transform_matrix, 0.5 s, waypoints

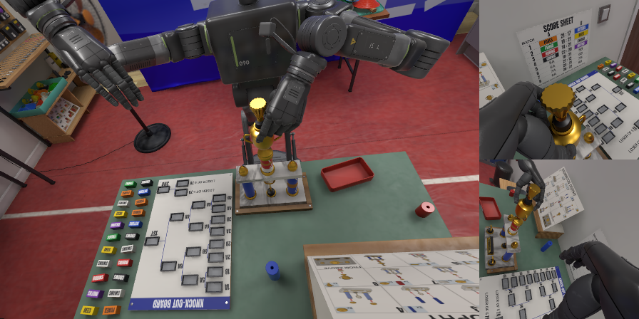R 399 -295 1369, 0 1 -100, 64 77 0, 96, tips 15 -12 123, 21 106 124, 4 106 125, -13 107 122, -28 104 102. L 448 8 1240, -13 -48 -87, -97 25 0, 34, tips 15 -13 124, 16 -80 125, 6 -44 70, -10 -40 62, -21 -39 56. Base. Camera 828 28 1641, -59 -15 -80, -1 98 -18
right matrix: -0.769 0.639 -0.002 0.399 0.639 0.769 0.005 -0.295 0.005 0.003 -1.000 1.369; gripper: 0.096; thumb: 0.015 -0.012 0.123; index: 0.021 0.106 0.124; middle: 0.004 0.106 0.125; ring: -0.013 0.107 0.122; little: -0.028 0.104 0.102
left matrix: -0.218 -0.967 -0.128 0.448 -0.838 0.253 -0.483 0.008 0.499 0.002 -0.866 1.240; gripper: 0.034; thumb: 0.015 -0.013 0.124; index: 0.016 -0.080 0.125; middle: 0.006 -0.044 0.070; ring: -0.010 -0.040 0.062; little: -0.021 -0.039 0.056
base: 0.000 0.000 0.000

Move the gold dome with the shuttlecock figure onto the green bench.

right matrix: -0.769 0.639 -0.002 0.399 0.639 0.769 0.006 -0.295 0.005 0.003 -1.000 1.370
left matrix: -0.219 -0.967 -0.128 0.490 -0.838 0.253 -0.483 0.026 0.500 0.002 -0.866 1.275; gripper: 0.019; thumb: 0.017 -0.037 0.120; index: 0.017 -0.056 0.120; middle: 0.006 -0.044 0.065; ring: -0.010 -0.041 0.057; little: -0.021 -0.040 0.052
